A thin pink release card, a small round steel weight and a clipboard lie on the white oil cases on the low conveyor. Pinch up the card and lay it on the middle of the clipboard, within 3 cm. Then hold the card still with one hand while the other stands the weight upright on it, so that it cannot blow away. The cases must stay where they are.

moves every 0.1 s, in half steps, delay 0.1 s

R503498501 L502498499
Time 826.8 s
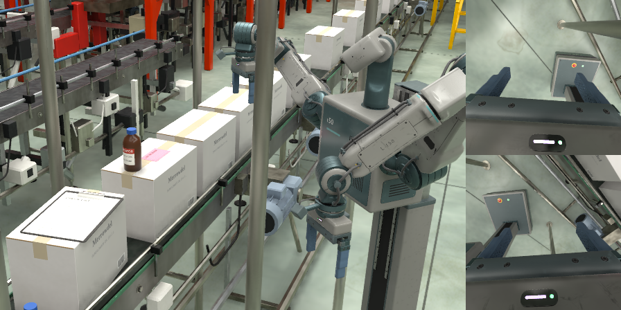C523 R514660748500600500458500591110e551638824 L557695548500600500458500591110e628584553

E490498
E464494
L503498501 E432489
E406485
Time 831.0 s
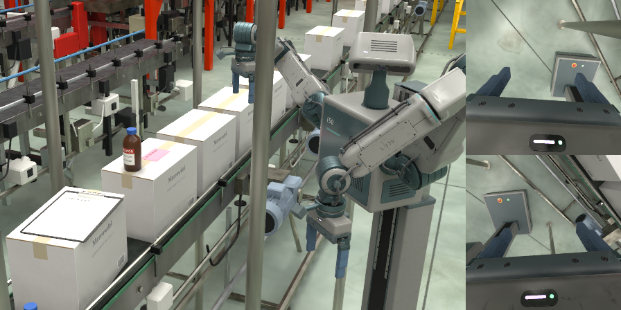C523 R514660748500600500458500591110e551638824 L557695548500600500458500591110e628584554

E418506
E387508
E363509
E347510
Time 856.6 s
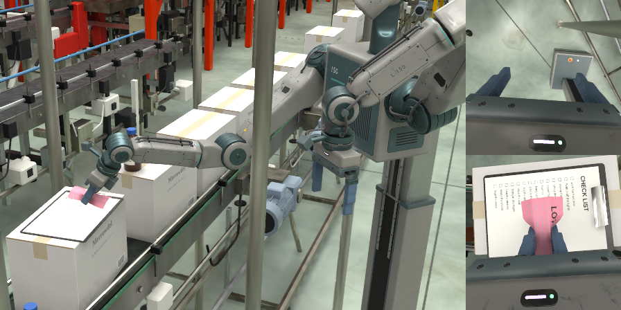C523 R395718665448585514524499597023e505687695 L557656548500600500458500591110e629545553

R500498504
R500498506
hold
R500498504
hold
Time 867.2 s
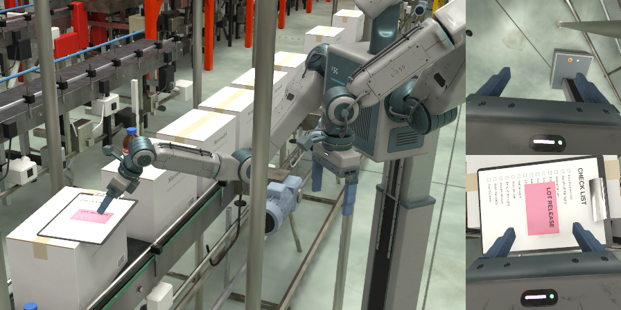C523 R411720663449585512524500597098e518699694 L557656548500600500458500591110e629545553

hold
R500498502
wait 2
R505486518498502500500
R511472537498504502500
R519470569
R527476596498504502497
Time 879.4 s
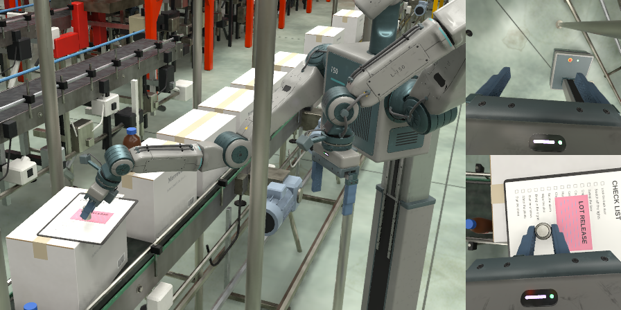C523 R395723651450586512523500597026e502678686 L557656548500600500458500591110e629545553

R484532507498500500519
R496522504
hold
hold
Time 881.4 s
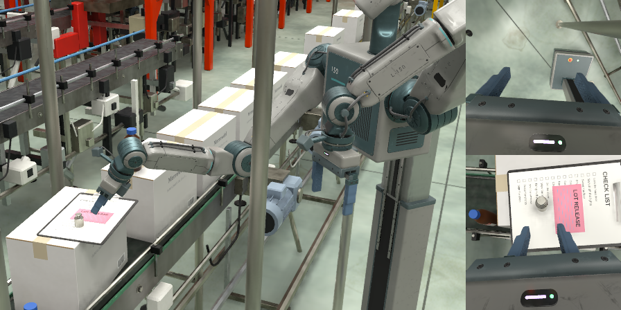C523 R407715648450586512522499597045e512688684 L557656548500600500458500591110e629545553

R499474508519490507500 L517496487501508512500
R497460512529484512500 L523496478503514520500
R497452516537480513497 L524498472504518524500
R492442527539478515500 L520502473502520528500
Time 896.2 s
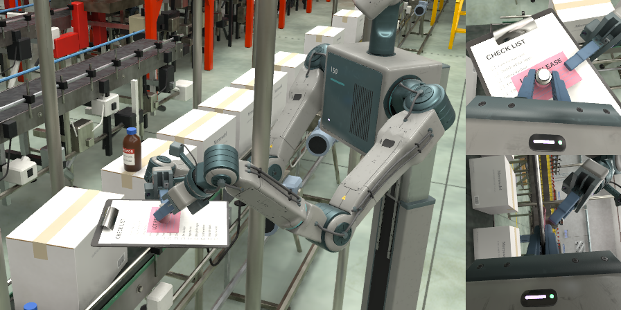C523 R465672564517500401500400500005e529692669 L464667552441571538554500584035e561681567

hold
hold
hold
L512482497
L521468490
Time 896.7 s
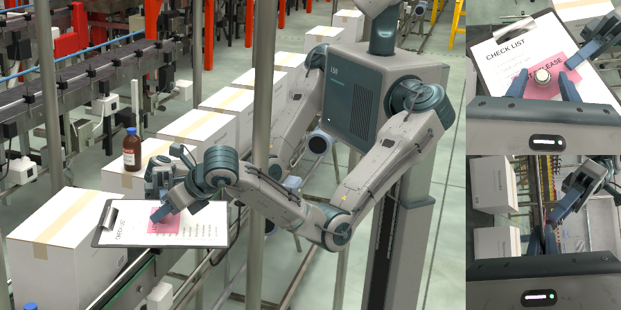C523 R465672564517500401500400500005e529692669 L464668552441571538554500584051e561681567

L531452484
L537440481
L541428479
L541418479
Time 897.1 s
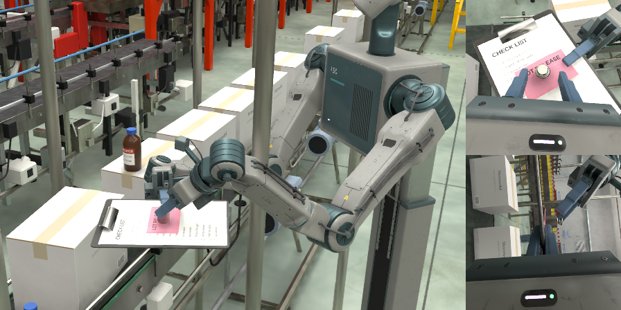C523 R465672564517500401500400500005e529692669 L468662549441571538554500584051e562679563

L537418481
L533422484
L529432486
L525442490
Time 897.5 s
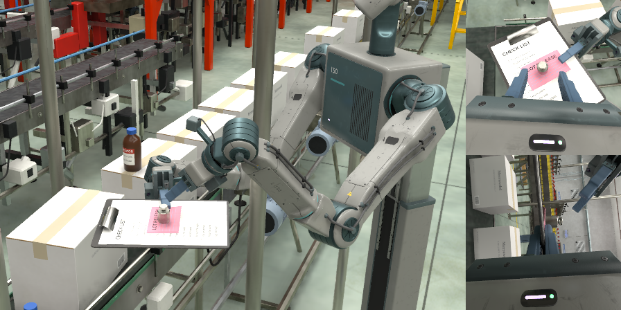C523 R465672564517500401500400500005e529692669 L474648545441571538554500584051e563671556

L518462495
L510478499
hold
hold
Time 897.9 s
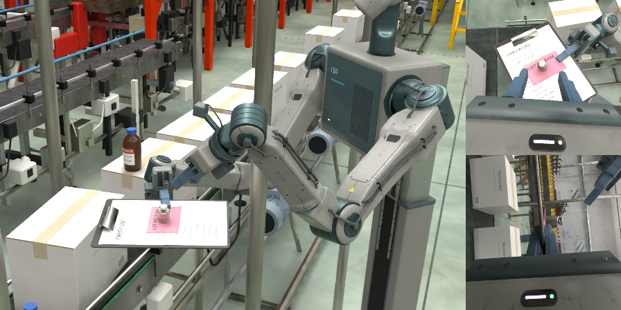C523 R465672564517500401500400500005e529692669 L476643544441571538554500584051e563669555

hold
R495492510498506500500
R487490517496512500500
R476488526496518500500
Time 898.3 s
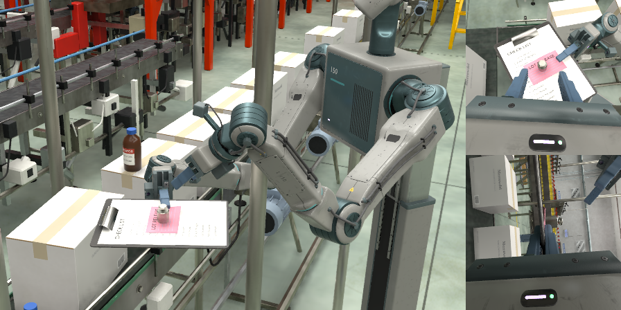C523 R464671565514500401500400500005e530692669 L476643544441571538554500584051e563669554

R466486534496522500500
R455486541496530500500
R447484548494534502500
R440482556496540502500
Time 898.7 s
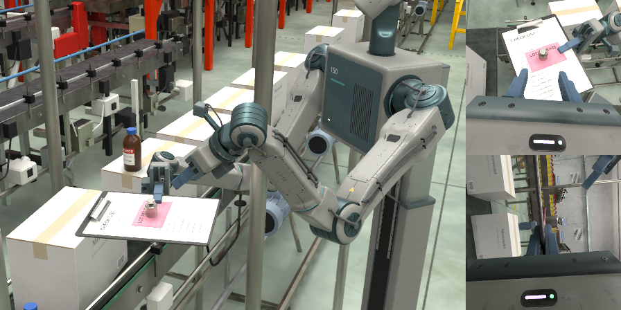C523 R458670570501499400500400501005e531695671 L476643544441571538554500584051e563669554

R434484563496544502500
R431486571496546500500
R431490575496548500500
R431492579496548502500
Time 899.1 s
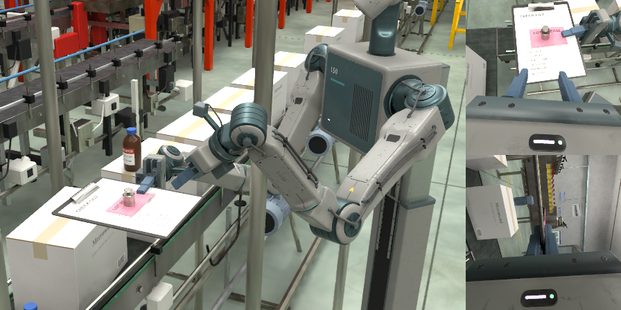C523 R447669579476499403500400501005e534700675 L476643544441571538554500584051e563669554

R434494581498548502500
R436498585498548502500
R438502589498548502500
R440508594498548502500
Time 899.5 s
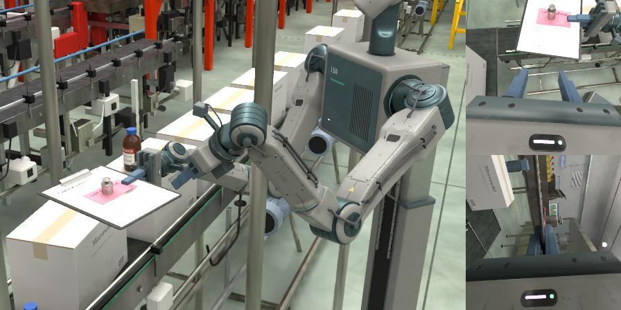C523 R436669592451499413500400501005e537704679 L476643544441571538554500584051e563669554

R443512598498548502500
R443518602498550502500
R445522604498550504500
R447526606498548504500
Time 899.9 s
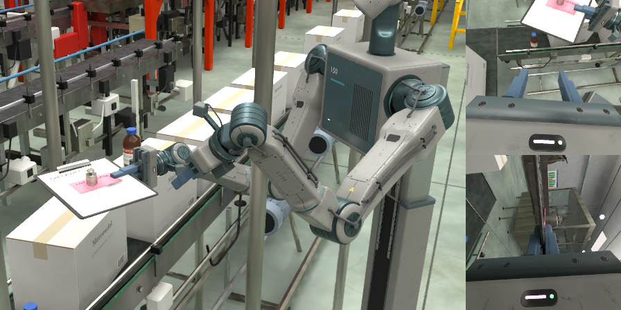C523 R426672608428499430501400501005e540708683 L476643544441571538554500584051e563669554

R448530610498548504500
R451538608498546502500
R457544605498544502500
R467552599500538502500
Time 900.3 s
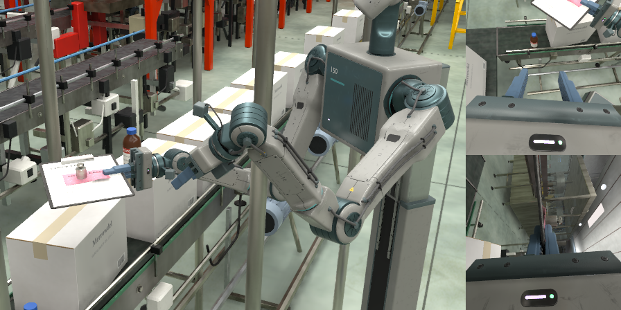C523 R416679627411498455501400501005e542712689 L476643544441571538554500584051e563669554

R477558594500534504500
R486566587500532504500
R494576583500530504500
R503582576500526502500
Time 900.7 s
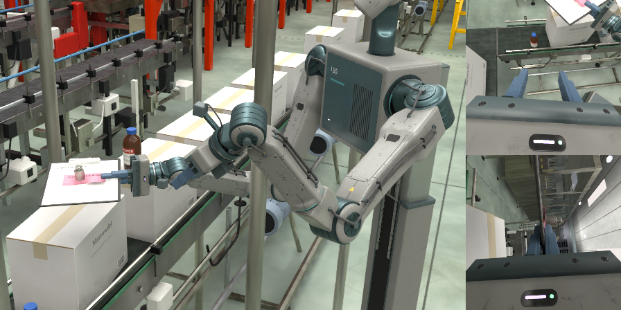C523 R413689640404498471502400501005e544714694 L476643544441571538554500584051e563669554

R509588572500522502500
R513590569500522502500
R515592565500522502500
R512588559500522502500
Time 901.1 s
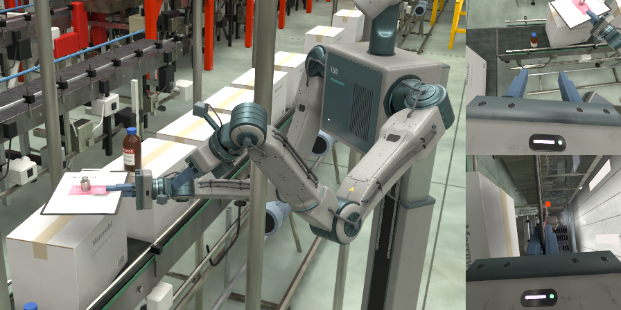C523 R414706653401498486502400500005e550718700 L476643544441571538554500584051e563669554

R508584554500522502500
R495574548500522504500
R485566543500522504500
R474548534500522504500
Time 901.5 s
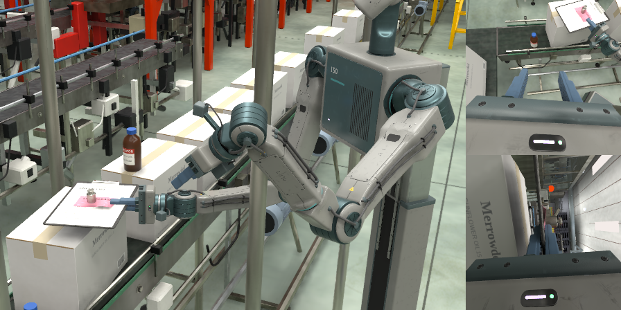C523 R414719660400498497502400500005e551719702 L476642544441571538554500584051e563669554

R472534524500520502500
R477528514500514500500
R488532507500508498500
R498532504500502498500
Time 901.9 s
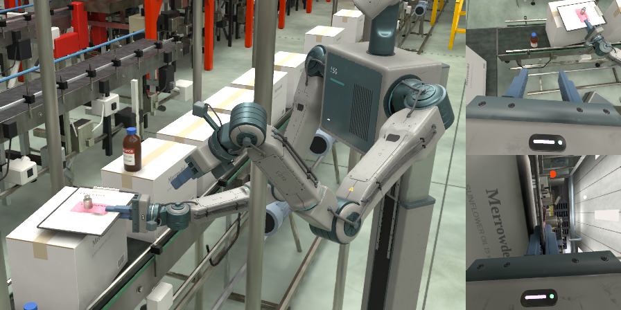C523 R409726664400498507502400500005e545717701 L476643544441572538554500584051e563669554

R502530504500500498521
R504518502
R502506502
hold
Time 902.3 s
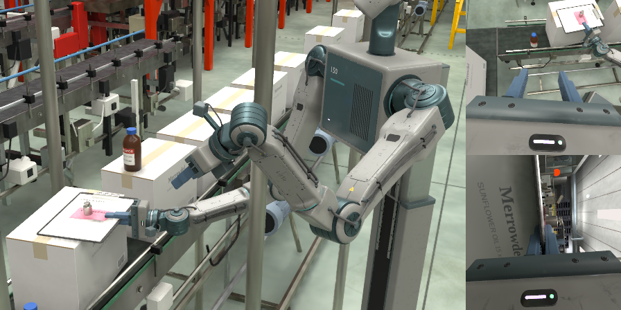C523 R409731664400500508500400500015e544716701 L476642544441571538554500584051e563669554

hold
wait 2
R502498502
hold
hold
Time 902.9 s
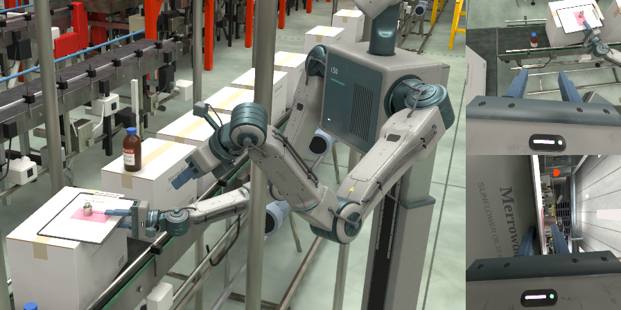C523 R409732664400499508501400500026e544716701 L476642544441571538554500584051e563669554

hold
hold
R500498500
hold
R500498500
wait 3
R516496501
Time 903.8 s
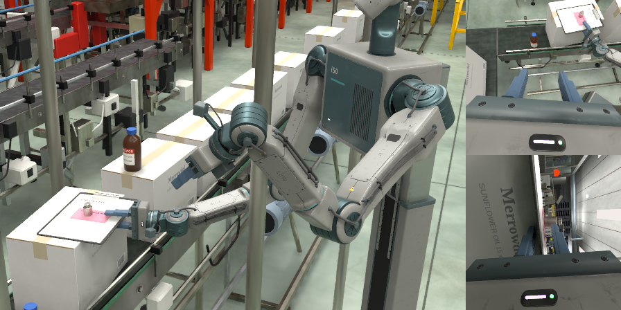C523 R409732663400499508501400500026e543716701 L476642544441571538554500584051e563669554

R534498500
R552498498
R564498498
R570496497
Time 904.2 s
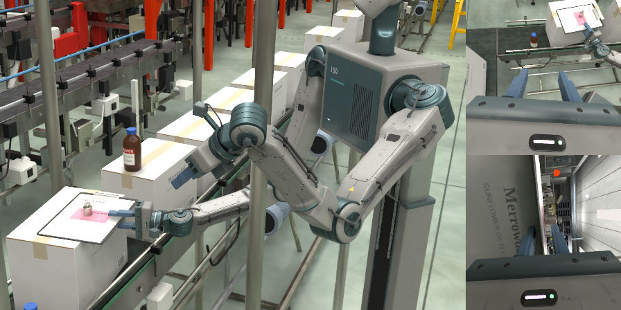C523 R413732663400500508500400500026e548718701 L476643544441571538554500584051e563669554

R572498495
R566498497
R554498498
R536498499
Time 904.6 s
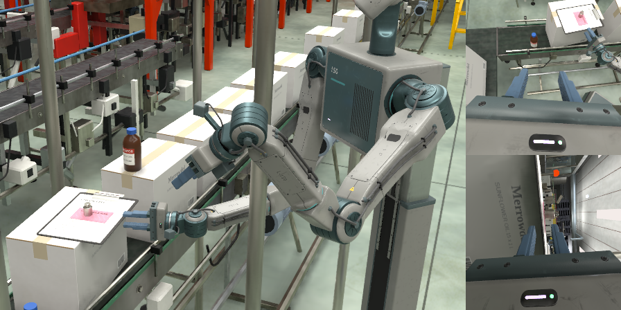C523 R424732662400500508500400500026e559721700 L477642544441571538554500584051e563669554

hold
hold
hold
hold
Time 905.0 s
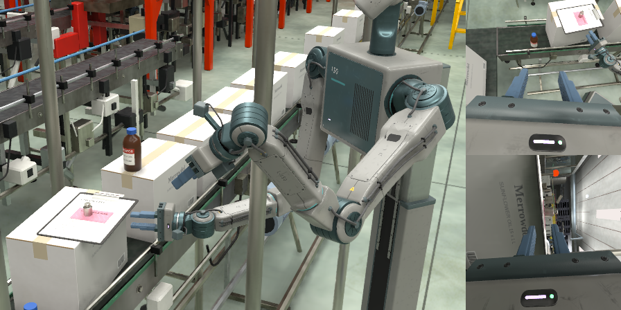C523 R429732662400499508501400500026e563721700 L476642544441571538554500584051e563669554

hold
R498496496500500498474
R493498490
R489498487
R487500487
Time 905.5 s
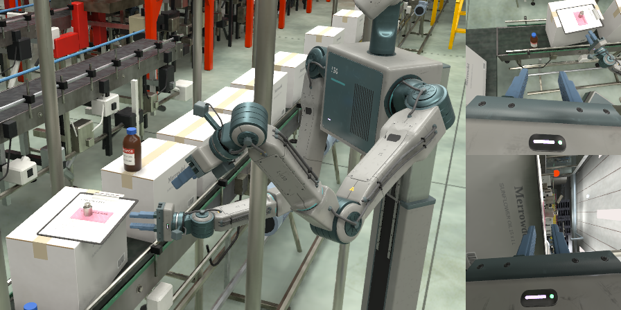C523 R428732661400500508500400500026e563721699 L477642544441571538554500584051e563669554

R481500493
R476498502
R467496508
R461498513
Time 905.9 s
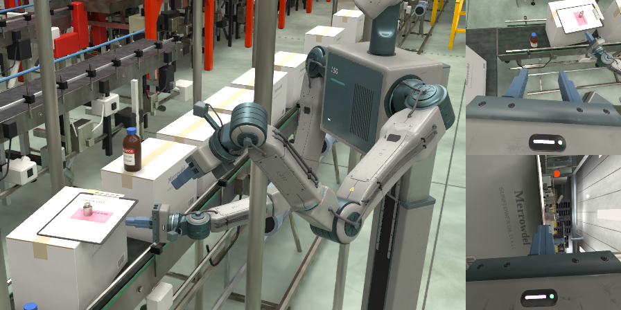C523 R425732659400500508500400500000e559720698 L476642544441571538554500584051e563669554

R453498513
R451498513
R451498513
R455496513
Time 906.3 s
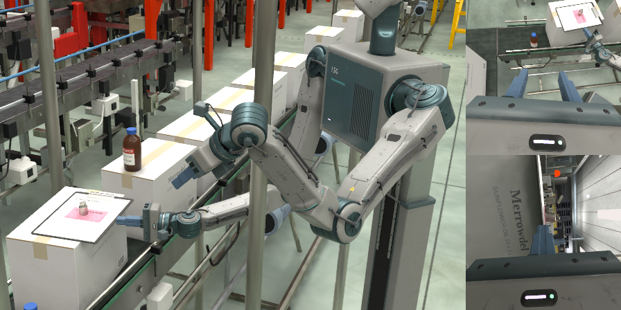C523 R417732661400500508500400500000e552719699 L477642544441571538554500584051e563669554

R461496513
R471496510
R480496507
hold
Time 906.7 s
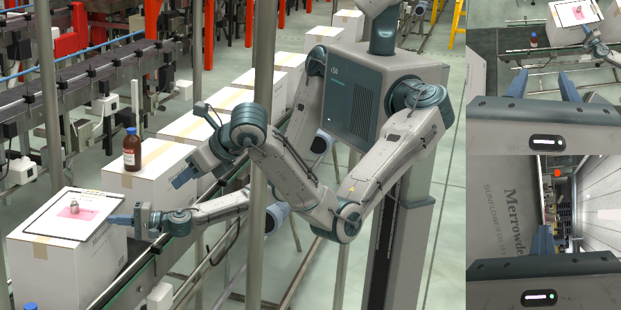C523 R410732663400500508500400500000e545717700 L476642544441571538554500584051e563669554

hold
hold
R514494499
R530490496500500500530
R547486491
